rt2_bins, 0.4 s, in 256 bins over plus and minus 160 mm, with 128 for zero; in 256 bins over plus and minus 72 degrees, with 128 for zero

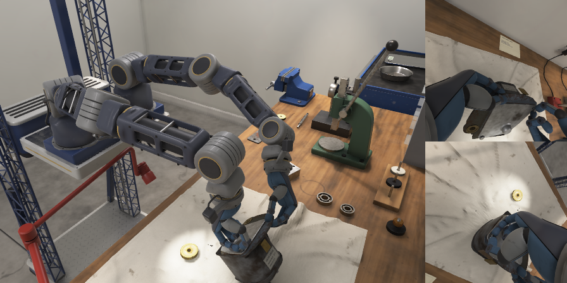R 912 -261 149, 70 1 -71, -71 10 -70, 0, tips 14 30 90, 17 47 92, 5 37 55, -8 34 49. L 926 -160 155, -6 -96 -28, -74 -14 66, 0, tips 14 -34 104, 18 -45 105, 5 -46 105, -10 -46 102. Camera 1123 -674 704, -48 70 -54, 83 56 -1

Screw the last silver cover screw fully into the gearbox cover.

0 128 128 128 130 128 126 237 126 122 129 128 134 130 128 128 129 128 128 128 128 128 128 128 128 128 255 128 128 128 128 128 128 128 128 128 128 128 128
